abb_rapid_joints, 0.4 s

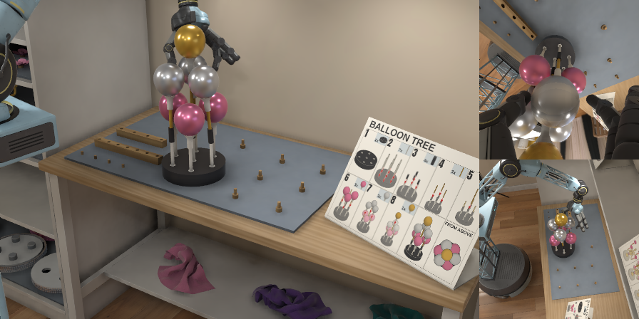R joints -17 45 -10 81 -12 73 47, 761 48 333, -24 -36 -90, 84 -54 -1, 105, tips 0 -65 176, 30 123 159, 0 63 178, -30 125 157. Torso joints 611. Camera -535 -1323 910, 67 61 -43, 68 -74 0
MoveAbsJ [-17.1,45.0,-9.9,81.0,-12.2,72.6,47.0], vmax, fine, tool0;
g_MoveTo 105.2;
Set_thumb [0.0,-65.3,176.0];
Set_index [30.3,122.9,158.7];
Set_middle [0.0,63.2,178.3];
Set_ring [-30.3,124.7,156.9];
Set_torso [610.6];

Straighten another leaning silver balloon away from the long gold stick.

MoveAbsJ [-16.5,43.1,-10.1,79.4,-10.3,75.8,47.9], vmax, fine, tool0;
g_MoveTo 106.1;
Set_thumb [0.0,-65.8,175.9];
Set_index [30.3,124.9,156.8];
Set_middle [0.0,63.6,178.3];
Set_ring [-30.3,123.9,157.6];
